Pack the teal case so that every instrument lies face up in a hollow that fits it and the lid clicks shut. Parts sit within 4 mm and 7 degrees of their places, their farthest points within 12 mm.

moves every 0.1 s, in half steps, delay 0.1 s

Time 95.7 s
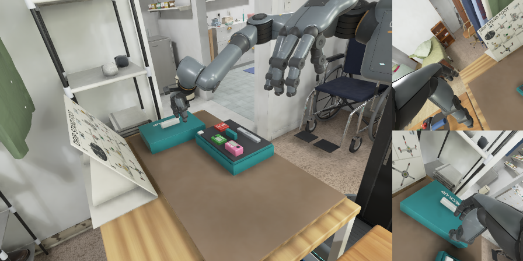C530 R471598451501600500454500589036t517521624i526573625m506573625r487540567e557535480 L542536350499600500586501551096t517513622i529394623m506393625r482393621e639503315

R446504544
R459508532
R475510518500500502500
R489506508
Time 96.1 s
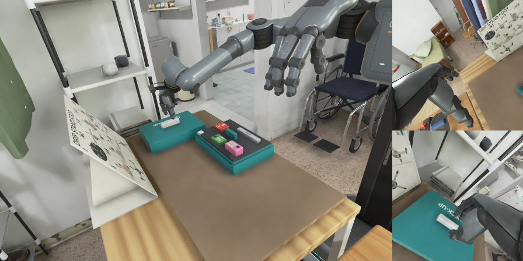C530 R461599459501600501455500589036t517521624i526573625m506573625r487540567e556538474 L542536350499600500586501551096t517513622i529394623m506393625r482393621e639503315

hold
hold
hold
hold
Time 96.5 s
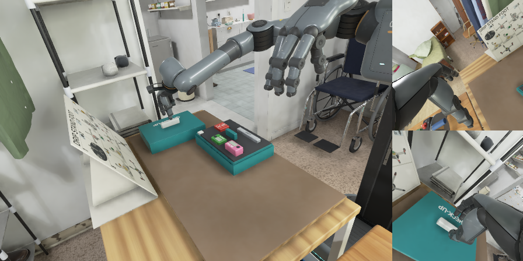C530 R460600460500600500455500589036t517521624i526573625m506573625r487540567e556539473 L543536350499600500586501551096t517513622i529394623m506393625r482393621e639503315

hold
hold
R502510498t500505500i500495500m500495500
R502522498
R502532498500502500500t500505500i500495500m500495500e498506490
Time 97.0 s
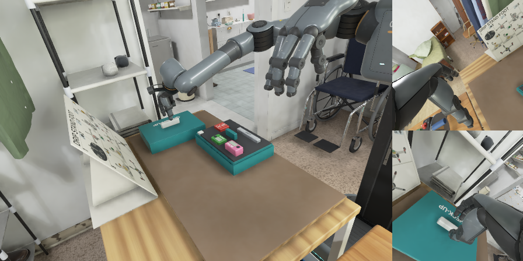C530 R460602460500600501455500589029t517524624i526570625m506570625r487540567e556540473 L543536350499600500586501551096t517513622i529394623m506393625r482393621e639503316

R502534500t500504500i500495500m500495500e498510490
R500528502t500504500i500495500m500495500
R500522500t500504500i500495500m500495500
Rt500504500i500495500m500495500
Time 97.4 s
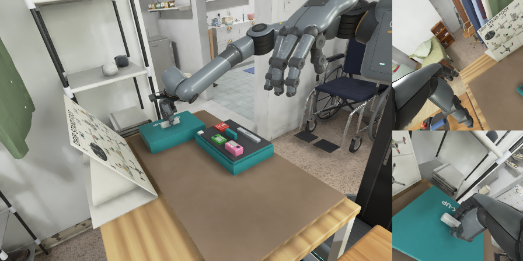C530 R460608460500600500455500590019t517529624i525564625m506564625r487540567e556542471 L542536350499600500586501551096t517513622i529394623m506393625r482393621e639503315

Rt500504500i500495500m500495500
R500500500t500504500i499495500m500500499
Rt500501500i500499500m500499500
Rt501512496i500494498m500494497r500500498
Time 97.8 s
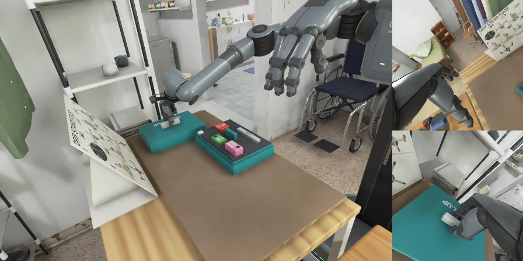C530 R460609460500600501456500590014t517531624i525561625m506562625r487540567e556543471 L543536350499600500586501551096t517513622i529394623m506393625r482393621e639503315

Rt502524491i499489495m500488495r500500497
R502498500t504531486i499484493m500485492
R502482500m500485493r500500497
R500462502t504530487i499484494r500500497
R502442498500498500500r500500497
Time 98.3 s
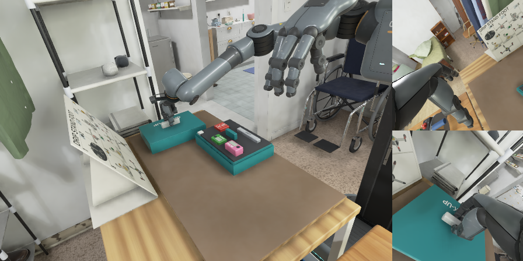C530 R460608460500600501456500590010t517534623i525560624m506560624r487540564e556542471 L542536350499600500586500551096t517513622i529394623m506393625r482393621e639503315

R507430495500494500500r500500497
R516426490500488500500
R525430486500482500500r500500497e511454548 Le500502500
R536444479500474498500
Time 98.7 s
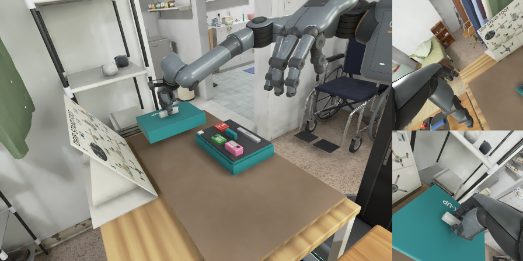C530 R462592458500600501450499586010t517534623i525560625m506560624r487540560e557532480 L542536350499600500586500551096t517513622i529394623m506393625r482393621e639504315

R542462476498470498500
R545480473498466500500r500501499
R545492471500464500500
R547498469500464498500
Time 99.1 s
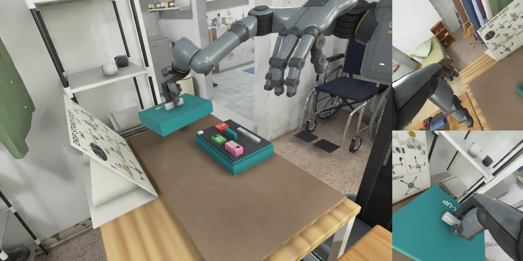C530 R470585454500600500433500575010t517534623i525560625m506560624r487540558e561528490 L542536350499600500586500551096t517513622i529394623m506393625r482393621e639504316

R549498469498464498500r500501499
R549498471498462500500
R549498471500462500500
R547498471500464500500
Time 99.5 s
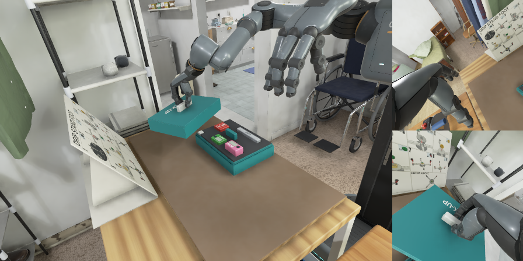C530 R480585447500600501415500553010t517534623i525560625m506560624r487542557e566525499 L542536350500600500586500551096t517513622i529394623m506393625r482393621e639504316

R547498471498464498500
R547498471498462498500
R547498469500462500500
R549498469500464500500
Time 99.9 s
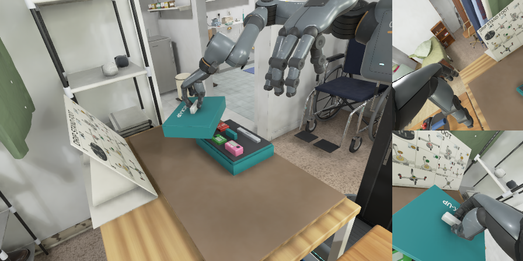C530 R490585441500600500404500527010t517534623i525560625m506560624r487542557e571522506 L542536350499600500586500551096t517513622i529394623m506393625r482393621e639504316

R549498471498464500500
R547498471498464500500
R547498471500464498500
R547498471500462498500
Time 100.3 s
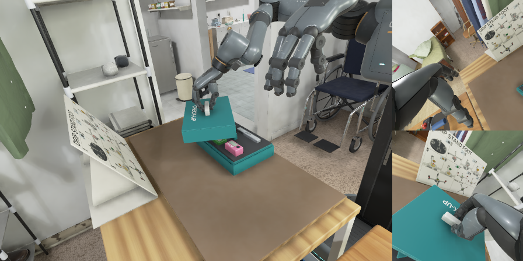C530 R501585434500600500400500500010t517534623i525560625m506560624r487542557e576520510 L542536350499600500586500551096t517513622i529394623m506393625r482393621e639504316

R547500471498462500500
R547502471498464500500
R545502473500466500500
R540508476500470500500
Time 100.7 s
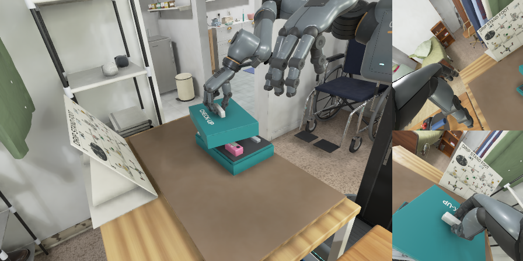C530 R512586427500600500405500468010t517534623i525560625m506560624r487542557e580518514 L542536350499600500586501551096t517513622i529394623m506393625r482393621e639504316

R536516479498474498500
R525524486498482498500
R513524492500490500500
R505516497
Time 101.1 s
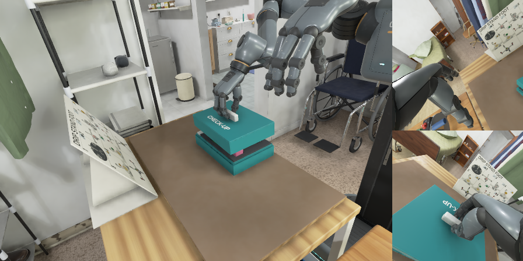C530 R519590423500600500412500453010t517534623i525560625m506560624r487542557e580518514 L543536350499600500586501551096t517513622i529394623m506393625r482393621e639504316

hold
hold
hold
hold
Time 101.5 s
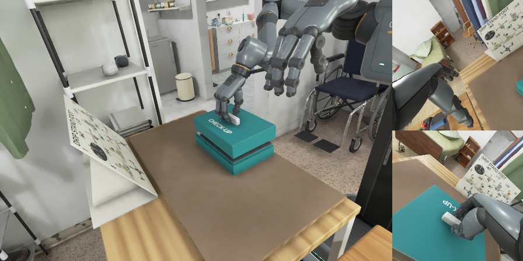C530 R519591423500600500412500452010t517534623i525560625m506560624r487542557e580519514 L542536350499600500586501551096t517513622i529394623m506393625r482393621e639504316

R502498500
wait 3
R500500500500498500500
R500502500500498502500
R500506500499498504500
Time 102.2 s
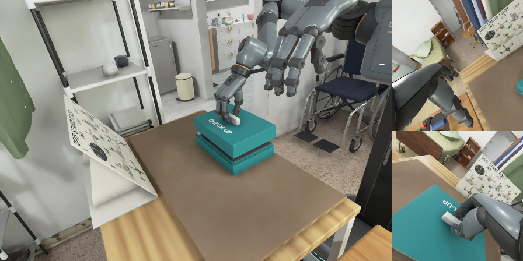C530 R519592423500600500413500451010t517534623i525560625m506560624r487542557e580519514 L542536350499600500586501551096t517513622i529394623m506393625r482393621e639504315

R500508502499498504500
R498508502
R498508500t505529487i499483493m500485493r500501500
R500508500
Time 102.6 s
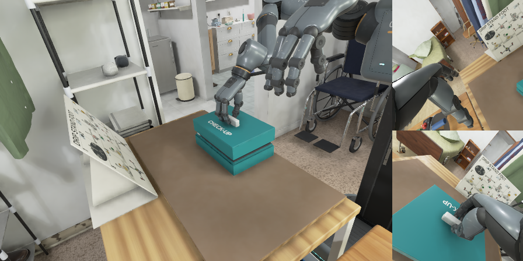C530 R518594423498600500413498451010t517534623i525560625m506560624r487542557e579520514 L542536350499600500586501551096t517513622i529394623m506393625r482393621e639504316

R502508500500500502500
R502508500
R502510500
R500510500e495498493
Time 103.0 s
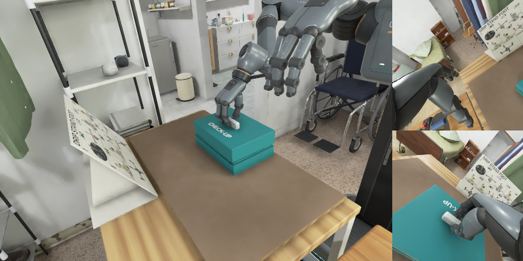C530 R519596423497600500413497451010t517534623i525560625m506560624r486543557e579520514 L542536350499600500586501551096t517513622i529394623m506393625r482393621e639504315

R500510500
R500508500
R500510502
R500506500
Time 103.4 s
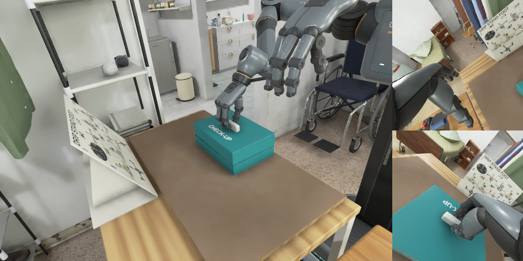C530 R518598423497600500413497450010t517533623i525560624m506560624r486543557e578520513 L542536350499600500586501551096t517513622i529394623m506393625r482393621e639504316

hold
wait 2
R500508500
R500512500
R502516500
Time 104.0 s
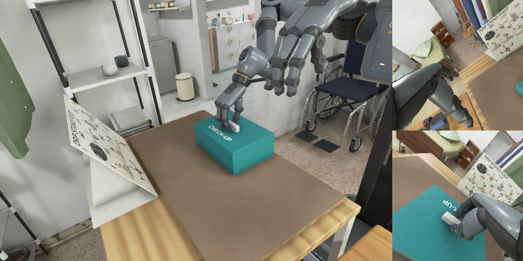C530 R518599423497600499413497450010t517534623i525560624m506560624r486543557e578521513 L543536350499600500586501551096t517513622i529394623m506393625r482393621e639504316

R500520500
R500524500
R500528502
hold
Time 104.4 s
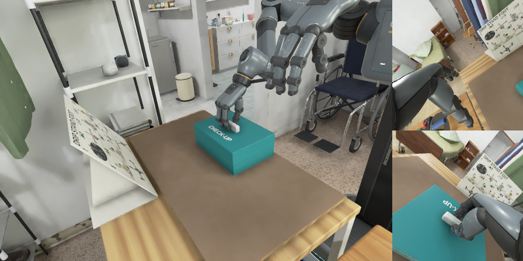C530 R518599423496600499413496450010t517533623i525559624m506559624r486543557e578521513 L543536350499600500586501551096t517513622i529394623m506393625r482393621e639504316

R500528502501500496500
hold
hold
R502518500
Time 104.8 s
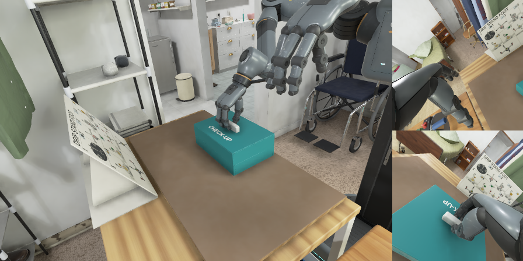C530 R518599423496600499413496450010t517533623i525559624m506559624r486543557e578521513 L543536350499600500586501551096t517513622i529394623m506393625r482393621e639504316

R502512500
R500504500
R502498500
R502496500
